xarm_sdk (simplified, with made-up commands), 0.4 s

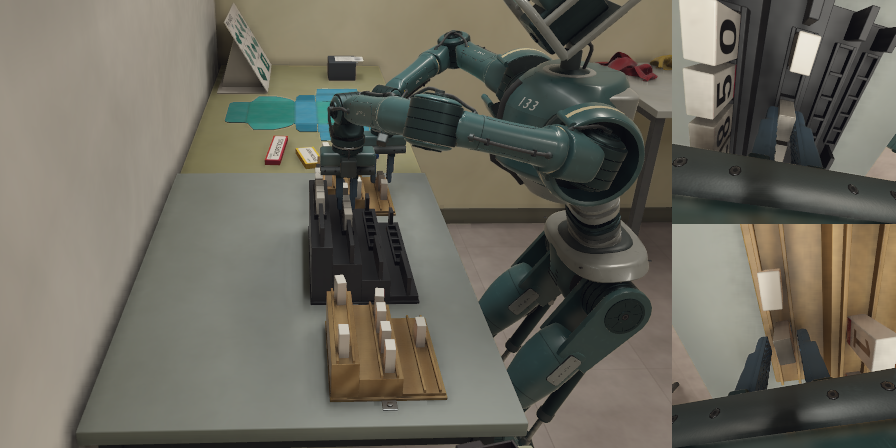R 354 -317 44, 1 0 -100, 100 9 1, 30. L 464 4 122, 0 -1 -100, -100 -1 0, 15. Base. Camera 559 1371 758, -5 -89 -45, -100 5 2
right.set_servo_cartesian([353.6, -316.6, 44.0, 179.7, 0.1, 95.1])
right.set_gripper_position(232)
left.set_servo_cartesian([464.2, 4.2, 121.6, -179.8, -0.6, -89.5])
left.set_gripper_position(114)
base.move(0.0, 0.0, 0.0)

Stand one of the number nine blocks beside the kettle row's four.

right.set_servo_cartesian([353.6, -316.6, 43.9, 179.6, 0.0, 95.0])
right.set_gripper_position(0)
left.set_servo_cartesian([464.2, 4.6, 121.7, -179.8, -0.6, -89.5])
left.set_gripper_position(224)
base.move(-0.1, -0.1, 0.0)
